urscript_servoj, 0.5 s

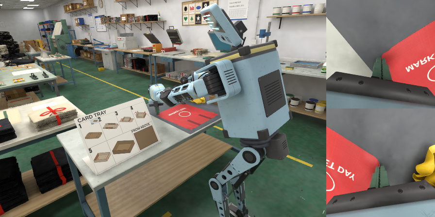R joints 90 12 -79 43 -103 77 -16, 632 -133 816, 0 11 -99, 72 -69 -8, 2. L joints 83 9 -52 41 52 -89 -20, 628 163 815, -5 -6 -100, -69 -72 8, 2. Torso joints 455. Base. Camera -513 1046 1474, 71 -58 -40, -65 -76 -5
servoj([1.5768, 0.2028, -1.3788, 0.7586, -1.7941, 1.3401, -0.2736]) # right
rq_move(251) # right
servoj([1.4415, 0.1493, -0.9145, 0.7124, 0.9126, -1.5560, -0.3535]) # left
rq_move(251) # left
set_torso([0.455])
set_base([0.000, 0.000, 0.0000])

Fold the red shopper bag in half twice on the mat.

servoj([1.5992, 0.2367, -1.3850, 0.8547, -1.8035, 1.3707, -0.2089]) # right
rq_move(255) # right
servoj([1.4309, 0.1845, -0.9094, 0.8337, 0.9070, -1.6105, -0.2833]) # left
rq_move(255) # left
